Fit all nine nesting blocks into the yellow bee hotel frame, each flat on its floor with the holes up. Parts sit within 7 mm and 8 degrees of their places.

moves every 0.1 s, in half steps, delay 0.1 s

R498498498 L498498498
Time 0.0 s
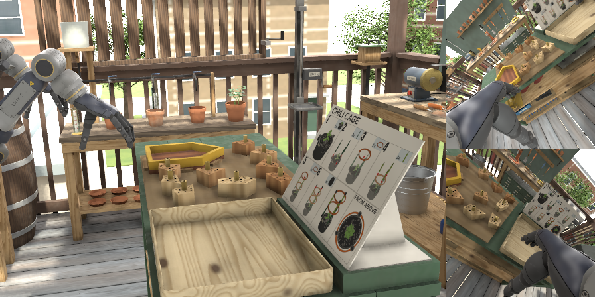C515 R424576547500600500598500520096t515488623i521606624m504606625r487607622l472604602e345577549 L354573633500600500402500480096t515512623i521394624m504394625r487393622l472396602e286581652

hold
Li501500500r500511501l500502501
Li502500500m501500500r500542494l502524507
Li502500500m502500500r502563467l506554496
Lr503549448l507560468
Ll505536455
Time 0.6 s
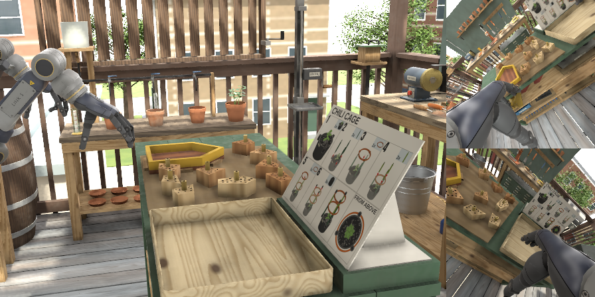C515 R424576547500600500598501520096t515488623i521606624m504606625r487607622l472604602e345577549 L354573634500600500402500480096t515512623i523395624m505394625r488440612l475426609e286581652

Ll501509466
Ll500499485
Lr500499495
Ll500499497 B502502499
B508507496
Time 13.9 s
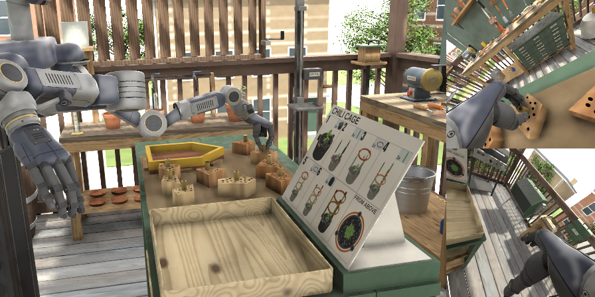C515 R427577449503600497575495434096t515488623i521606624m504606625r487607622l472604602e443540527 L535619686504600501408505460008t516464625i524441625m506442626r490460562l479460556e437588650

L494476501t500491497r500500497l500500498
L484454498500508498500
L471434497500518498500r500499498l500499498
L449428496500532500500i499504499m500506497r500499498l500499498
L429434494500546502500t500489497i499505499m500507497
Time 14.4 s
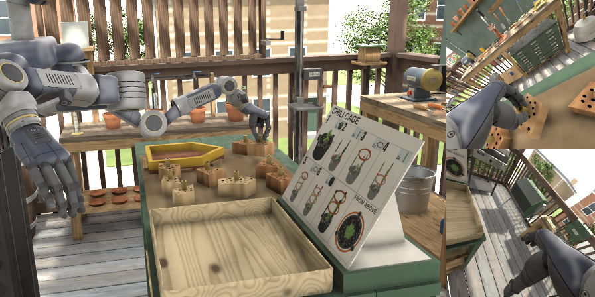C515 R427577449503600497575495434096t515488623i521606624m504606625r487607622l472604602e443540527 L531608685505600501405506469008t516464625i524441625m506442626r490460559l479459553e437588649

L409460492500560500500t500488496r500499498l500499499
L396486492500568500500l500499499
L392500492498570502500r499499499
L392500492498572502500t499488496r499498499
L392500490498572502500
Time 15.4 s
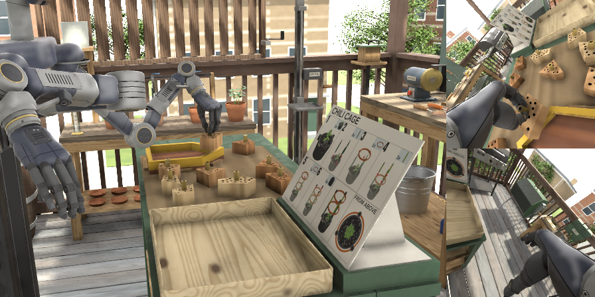C515 R427576449503600497575495434096t515488623i521606624m504606625r487607622l472604602e443540527 L483601681504600498430505571008t515464624i524441625m507441626r490457556l478458551e422601667

R496500500 L449500494496532502500e443500579
L435500493498542502500e432490588
L419500493498552500500e422480595
L407500493498560500500e418468594
L398500492498566502500e418452590
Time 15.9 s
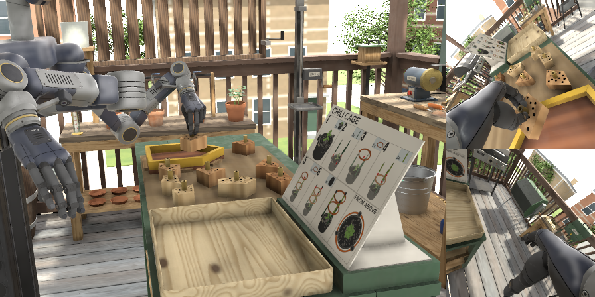C515 R427577449503600497575495434096t515488623i521606624m504606625r487607622l472604602e443540527 L466601679503600496464505593008t515464624i524441625m507441626r490457556l478458551e404600691

L403502493498562504500e426446577
L415504494498552504500e440450557
L439508495498538502500e456462539
L461512496498526500500e470474524
L480510498498514500500e485486512
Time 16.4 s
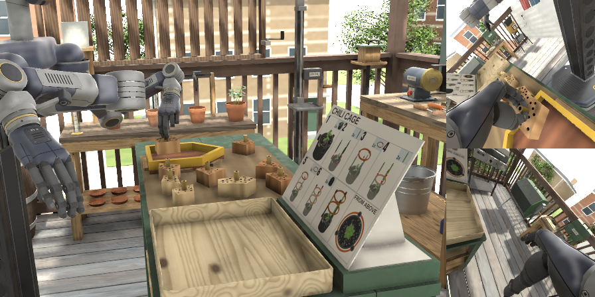C515 R426577449503600497575495434096t515488623i521606624m504606625r487607622l472604602e443540527 L444602677499600496511504599008t515464624i524441625m507441626r490457556l478458551e386588709

L492504499e494494505
hold
hold
L498504502498502502500e500496502
L496510502496506500500e496494504
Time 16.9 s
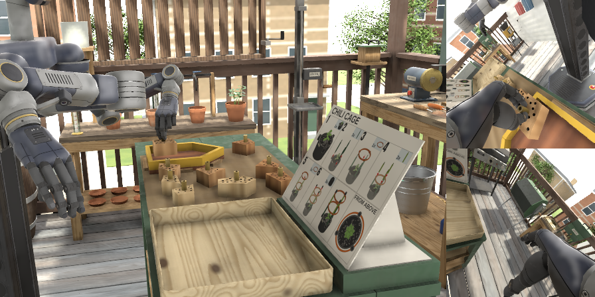C515 R427576449503600497575495434096t515488623i521606624m504606625r487607622l472604602e443540527 L443604677499600495515505599008t515464624i524441625m507441626r490457556l478458551e383587710

L496514500496504500500e493492505
L498514500e493492505
L496522496e489492507
L493530495e485492508
L493528493e487492506
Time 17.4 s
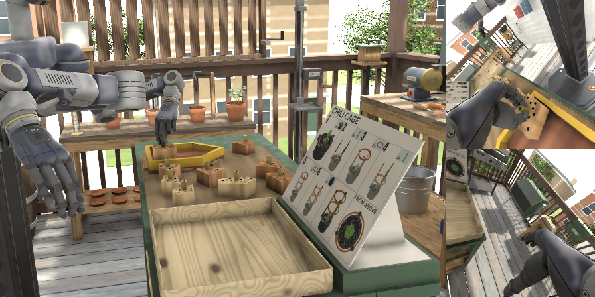C515 R427577449503600497575495434096t515488623i521606624m504606625r487607622l472604602e443540527 L442609676498600493518508598008t515464624i524441625m507441626r490457556l478458551e381585712

L495520493e490494503
L495514494e493492505
L496510496e495490507
L498506498e497488506
L498504500e499488506
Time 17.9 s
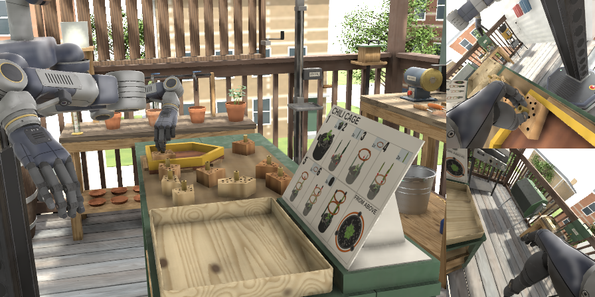C515 R427577449503600497575495434096t515488623i521606624m504606625r487607622l472604602e443540527 L442614675498600493517507598008t515464624i524441625m507441626r490457556l478458551e378583713

Le498492504
L498500500t500489496i499505498m499508496
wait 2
Lt500492498i499504499m500506498
L498498500t500497500i500501500m500502500
Lt500501500i500499500m500499500e500492504
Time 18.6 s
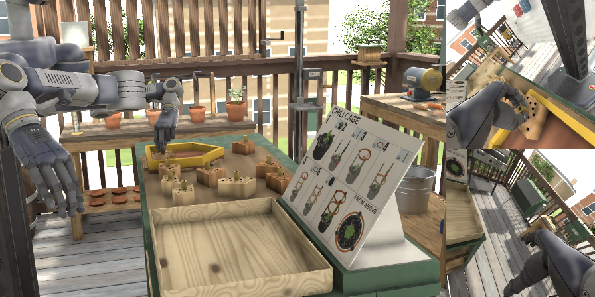C515 R427576449503600497575495434096t515488623i521606624m504606625r487607622l472604602e443540527 L442615675498600493518507598008t515464624i524441625m506442626r490457556l478458551e378581714

L498498500t500502500i500498500m500498500
L498492500t500503500i500497500m500497500e501480510
L498482498t500504500i500496500m500496500e501474512
L498468498t500506499i500495500m500494499r500502504l501502502e503476510
L500458500t500505500r500501504l500501503e509480507
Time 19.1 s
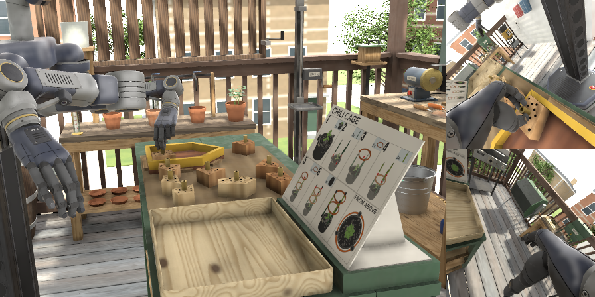C515 R427576449503600497575495434096t515488623i521606624m504606625r487607622l472604602e443540527 L442612675498600493517507598017t515469625i524437625m506437626r490457556l478458551e377577716

L509460507500492500500t500503500r500502507l500502506e509480507
L520468514500482500500l500501503
L539482526500470500500r500500503
L556494536502458500500r500500502l501500502
L572500546502446500500r500500502e512490503
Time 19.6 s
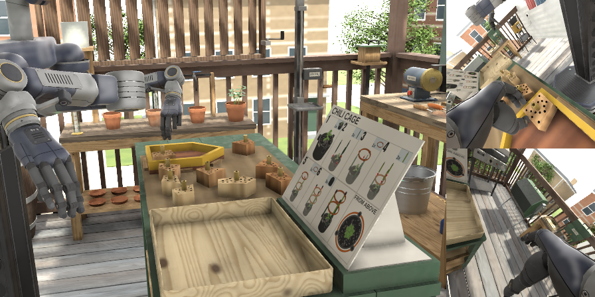C515 R427576449503600497575495434096t515488623i521606624m504606625r487607622l472604602e443540527 L449604679499600493500507600024t515473624i524434625m506433625r490459564l478461556e379572718

L580500551500440500500r500500502e516500498
L585500555500436500500l500500502
L585500553502434500500
L587498552502434500500
L587498554502434500500e526484501
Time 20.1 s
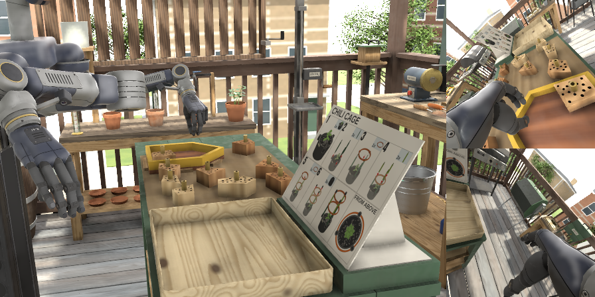C515 R427576449503600497575495434096t515488623i521606624m504606625r487607622l472604602e443540527 L472604694502600494445506583024t515473624i524434625m506433625r490459566l478461559e384572717

L587498554502434498500
L587498554502434498500
L587500552502434500500
L587500552502436500500e547474493
L587508552504436500500e553474488
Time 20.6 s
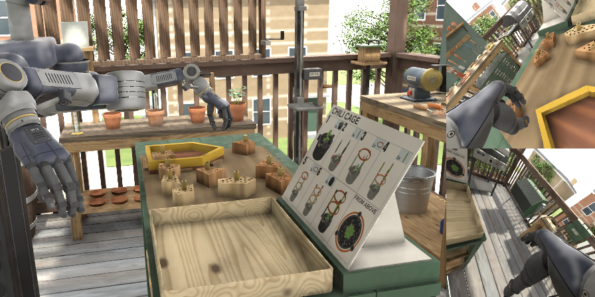C515 R427576449503600497575495434096t515488623i521606624m504606625r487607622l472604602e443540527 L494604708504600496409505541024t515473624i524434625m506433625r490459566l478461560e393568717

L585516553504436498500e560476483
L573520544502442498500
L561518537502452498500
L541514525502468500500
L524508515502480500500
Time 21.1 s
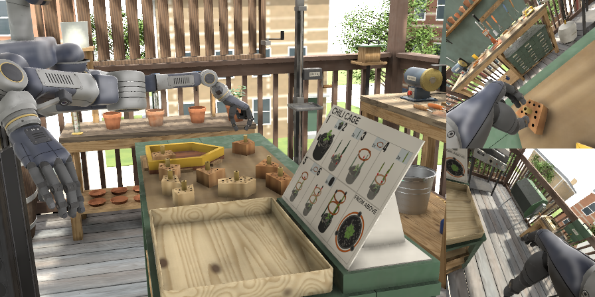C515 R427576449503600497575495434096t515488623i521606624m504606625r487607622l472604602e443540527 L515609721505600499401505487024t515473624i524434625m506433625r490459566l478461560e409562712

L511502507
L500500502502496498500
hold
L498500498502500500500
hold
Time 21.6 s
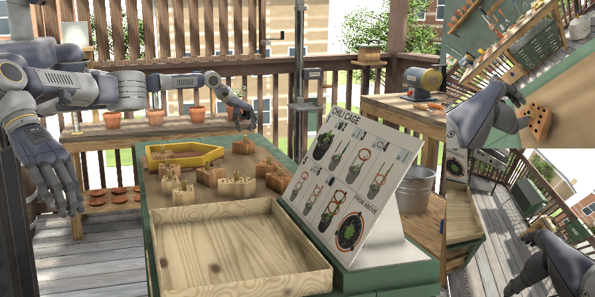C515 R427576449503600497575495434096t515488623i521606624m504606625r487607622l472604602e443540527 L519610723506600500403506478024t515473624i524434625m506433625r490459566l478461560e412561710

L498500498
L498510498
L498524498
L498532498500500502500
L498534498t500495500i500504500m500504500
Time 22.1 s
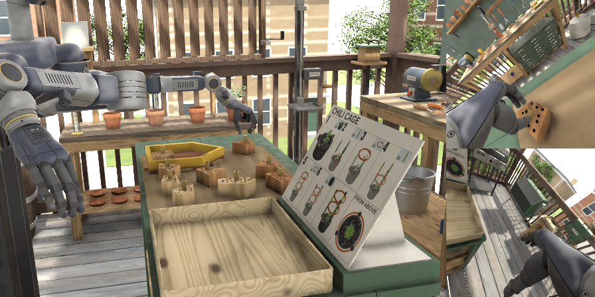C515 R427576449503600497575495434096t515488623i521606624m504606625r487607622l472604602e443540527 L519614723505600501403505478024t515473624i524434625m506433625r490459566l478461560e413563709

L498526498i500505500m500505500
L498518498t500495500i500505500m500505500
Lt500495500i500505500m500505500
Lt500495500i500505500m500505500
Lt500499500i500505500m500505500
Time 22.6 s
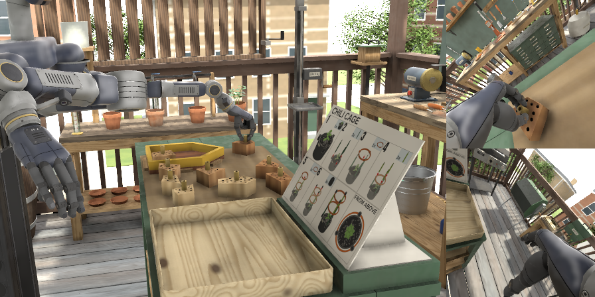C515 R427576449503600497575495434096t515488623i521606624m504606625r487607622l472604602e443540527 L519619723504600501403505478011t515466625i524440626m506440625r490459566l478461560e413566708

Lt500498499i499501499m500501499
Lt501493498i499502499m500502499l501500499
Lt501488497i499503499m500503498r500500497l501500497
Lt501487496i499506498m500505497
Lr500500497l501500497
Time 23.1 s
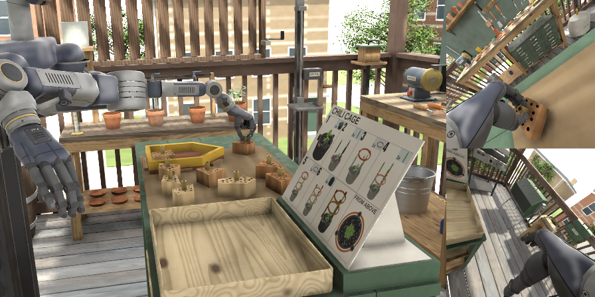C515 R427576449503600497575495434096t515488623i521606624m504606625r487607622l472604602e443540527 L519619723504600501403505478008t515464624i524441626m506441625r490459564l479461558e413566708

Li498507498m500506498r500500497l501500498
L498496498l500500498
L498488498r500500497l500500498
L494474499e499482506
L481454494500494498500i499506498r500499497l500499498
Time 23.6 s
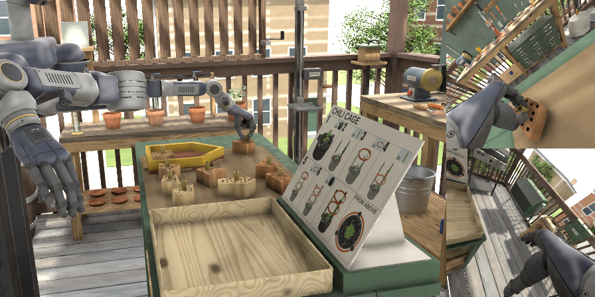C515 R427576449503600497575495434096t515488623i521606624m504606625r487607622l472604602e443540527 L519618723505600501403505478008t515464624i524442626m506442626r490460560l479461554e413566708

L464436486500486500500
L439424477500478500500
L416424467500468500500r500499498l500499498
L393452460500458500500e427466533
L380484453498452502500e432480524
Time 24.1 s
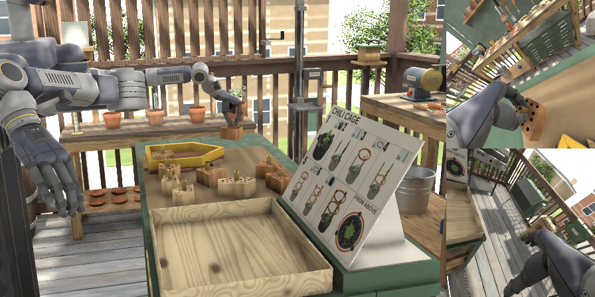C515 R427576449503600497575495434096t515488623i521606624m504606625r487607622l472604602e443540527 L507602719505600502408506462008t515464624i524442626m506441626r490459557l478459552e401557716

L374498452498450502500m499506497r499498499l500499500e438490517
L374500452500450502500e447498512
L374500452500448502500e459498509
L374500452498448502500e468500506
L374500452498450502500e478504503
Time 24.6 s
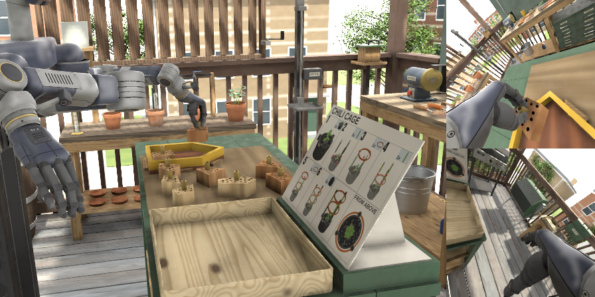C515 R427576449503600497575495434096t515488623i521606624m504606625r487607622l472604602e443540527 L470600705504600504439506421007t515464624i524442626m505442625r489457556l478458551e383554721

L376500452498450502500e490494501
L391500458498456502500e502460500
L410498468500464504500e506434501
L437500477500474504500e514438498
L460500484498484502500e511460495
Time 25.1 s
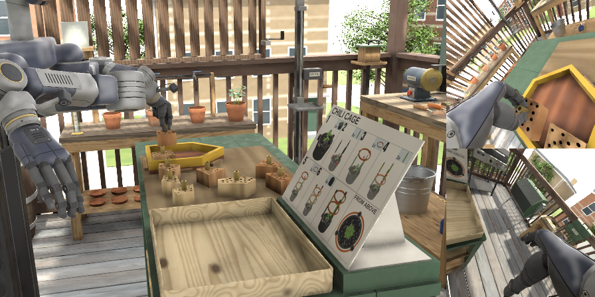C515 R427577449503600497575495434096t515488623i521606624m504606625r487607622l472604602e443540527 L441600694502600506474506404007t515464624i524442626m505442625r489457556l478458551e379547722

L481500492498492502500e506478499
hold
L498498500
hold
hold
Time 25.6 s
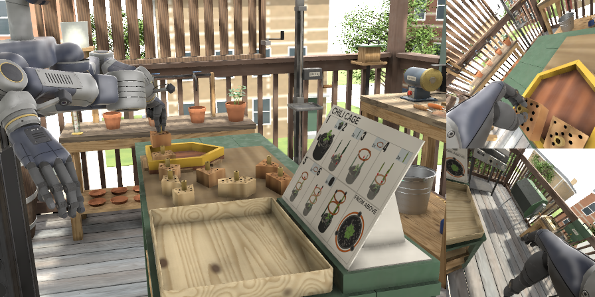C515 R427576449503600497575495434096t515488623i521606624m504606625r487607622l472604602e443540527 L438600693501600505479505402007t515464624i524442626m505442625r489457556l478458551e380541722

hold
L500504498500504500500e504492498
L500512496502506498500e502486500
L498514498e506486497
L498514498e508488499
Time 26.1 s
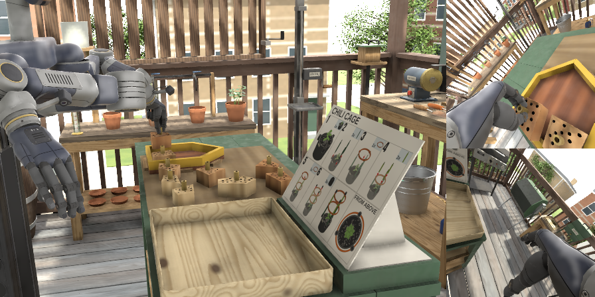C515 R427576449503600497575495434096t515488623i521606624m504606625r487607622l472604602e443540527 L438602692502600506476506403007t515464624i524442626m505442625r489457556l478458551e380539721

L498524498e508502501
L496534498e510516501
L496534496t500489497e512520501
L495528494e512516501
L495522493
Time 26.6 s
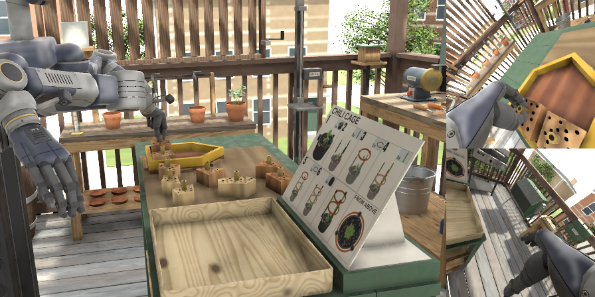C515 R427576449503600497575495434096t515488623i521606624m504606625r487607622l472604602e443540527 L437610692502600506477506403007t515464624i524442626m505442625r489457556l478458551e383541721

L495518491
L495514494
L496510496
L496506498
L496504498
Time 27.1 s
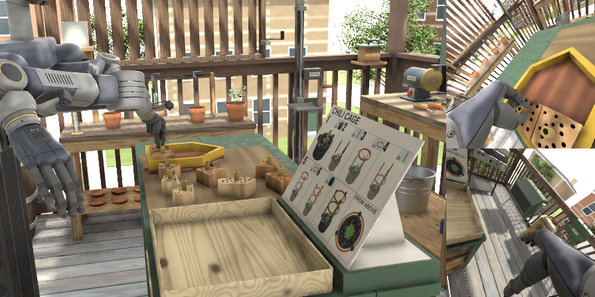C515 R427576449503600497575495434096t515488623i521606624m504606625r487607622l472604602e443540527 L437615690502600506477506403007t514464625i524442626m505442625r489457556l478458551e385544721

L498502500
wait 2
Lt500492497i499505498m500504498
Lt500497499i500502499m500502499
Lt500501500i500499500m500499500
L498496498t500502500i500498500m500498500
L498490498t500503500i500497500m500497500
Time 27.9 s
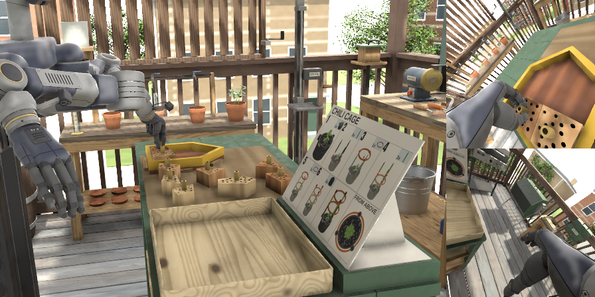C515 R427576449503600497575495434096t515488623i521606624m504606625r487607622l472604602e443540527 L437615690502600506477506403010t515466625i524441626m505441625r489457556l478458551e385545721

L498482500t500504500i500496500m500496500
L498468500t500506500i500493500m500493500r500502504l501502503
L498460498500502500500i500495500m501496500r500501503l501503504e498472496
L500462486500506500500r500502506l500501503e509458495
L507468469500512500500t501501500r500501504l500500502e531454488
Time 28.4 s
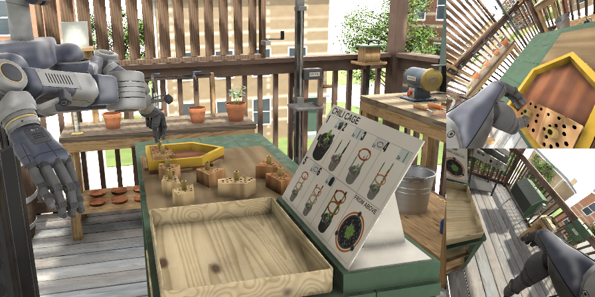C515 R427576449503600497575495434096t515488623i521606624m504606625r487607622l472604602e443540527 L437608690502600506475506403024t514472625i524434625m506434625r490458559l478460554e384541721

L516482444500522500500r500500504l500500502e555466486
L523494423500532500500r500500502e578480477
L529498402500540500500r500500502l501500502e599496466
L532498390500546500500r500500502e608506455
L531500384500548500500r500500502l501500502e608500443
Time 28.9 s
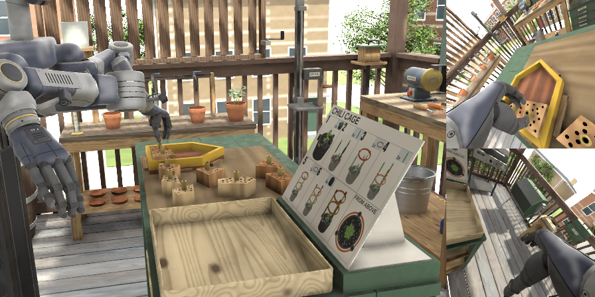C515 R427576449503600497575495434096t515488623i521606624m504606625r487607622l472604602e443540527 L443604670504600505449506414024t515473625i524434626m506434625r490459564l478460557e401534715

L531500384498548500500e599494430
L533500383498548500500r500501501e587498430
L533498383500548500500l500501501e578504429
L533498383500548500500e568506428
L533498383498548500500e555506433
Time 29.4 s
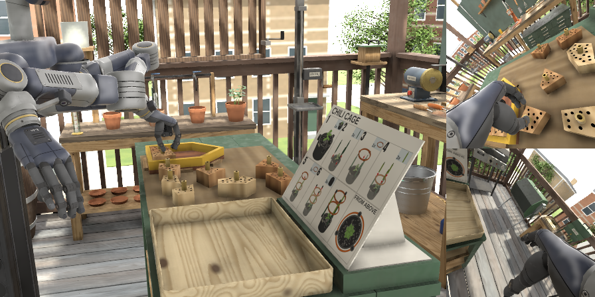C515 R427576449503600497575495434096t515488623i521606624m504606625r487607622l472604602e443540527 L453605637505600504416506446024t515473625i524434626m506434625r490460566l478461559e428534697

L533500383498548500500e547506434
L533500385498548500500e539512437
L533506385498548500500e534524444
L532512390498546500500e530526444
L529516402500540500500e526522447
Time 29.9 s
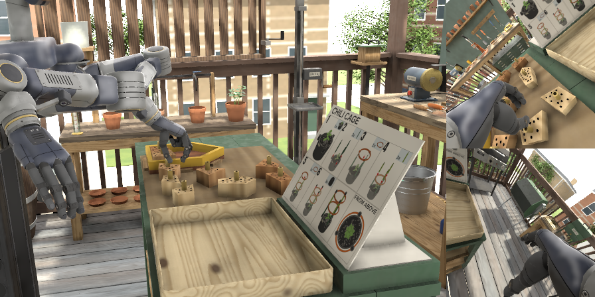C515 R427577449503600497575495434096t515488623i521606624m504606625r487607622l472604602e443540527 L462606605505600501401505488024t515473625i524434626m506434625r490460566l478461559e441537679

L523520421500534500500e518516460
L516518446498524498500e511514471
L510510469498514498500
L505504489
L498504500498502500500
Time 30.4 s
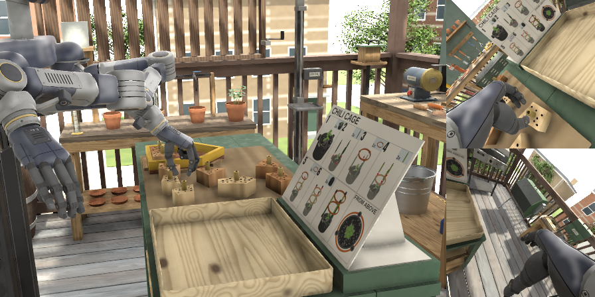C515 R427577449503600497575495434096t515488623i521606624m504606625r487607622l472604602e443539527 L468610588505600500401505512024t515473625i524434626m506434625r490460566l478461559e446540667

hold
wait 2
L498498502
hold
R498498502 L500496504
hold
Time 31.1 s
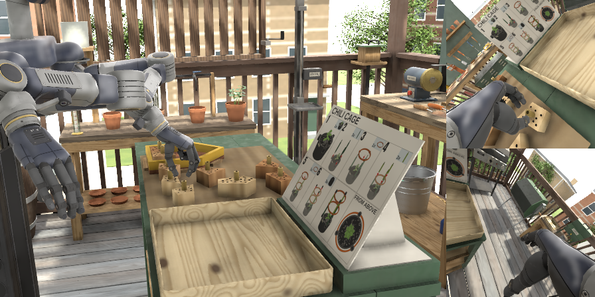C515 R427577449503600497575495434096t515488623i521606624m504606625r487607622l472604602e443540527 L468610588505600499401505512024t515473625i524434626m506434625r490460566l478461559e446541668

hold
hold
L496512502
L496524500
L498532500
L498534502t500495500i500505500m500504500
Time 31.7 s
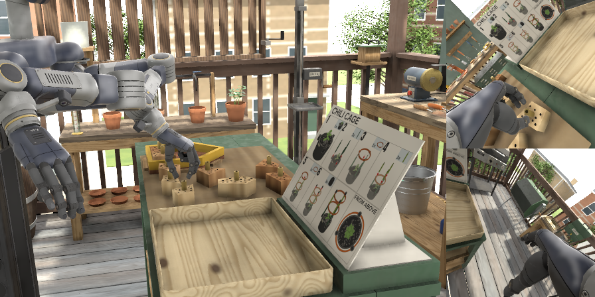C515 R427577449503600497575495434096t515488623i521606624m504606625r487607622l472604602e443540527 L468612588505600499401505512024t515473625i524434626m506434625r490460566l478461559e446543668

L498528502m500505500
L496518502t500495500i500506500m500505500e501504494
Lt500495500i500506500m500505500e502500496
L498500502t500495500i500506500m500505500
Lt500495500m500503500
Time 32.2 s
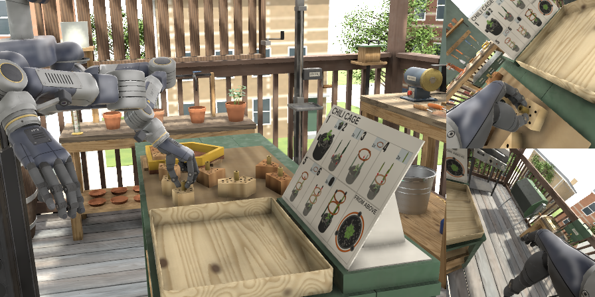C515 R427577449503600497575495434096t515488623i521606624m504606625r487607622l472604602e443539527 L468619588505600499401505512012t515467625i524440626m506440626r490460566l478461559e446546667

Lt500496499i499502499m500502499
Lt500492497i498504498m500503498r500500498l501499498
Lt501488495i498506497m499505497r500500497
Lr500500497l501499497
Lr500500497
L498488500t501490497r500500497l500500498
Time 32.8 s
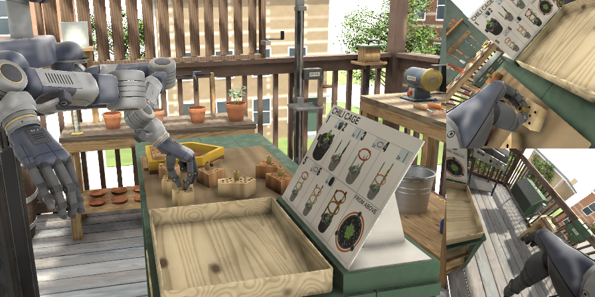C515 R427577449503600497575495434096t515488623i521606624m504606625r487607622l472604602e443539527 L468619588505600499401505512008t515464624i524442625m506442625r490460563l479460557e446546667

L498476500r500500497l500500498
L498456502
L496438504r500499497l500499498e495462509
L494426517500506500500e485450530
L490422533500514500500e474452553
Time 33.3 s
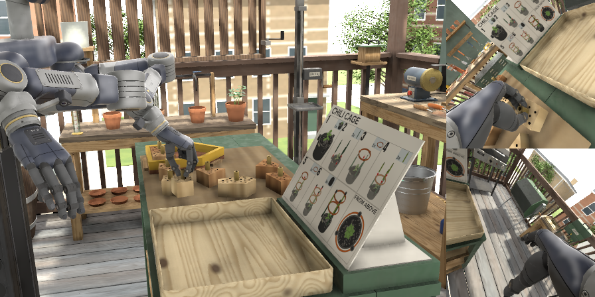C515 R427577449503600497575495434096t515488623i521606624m504606625r487607622l472604602e443540527 L467608588505600499401505513008t515465624i524442625m506442625r490459559l478459553e445541668

L485428558500524500500r500499498l500499498e454454592
L479442583500534500500e429464621
L472468606500544500500e398500647
L469490618500550502500r500499499e370538652
L471498614500548502500
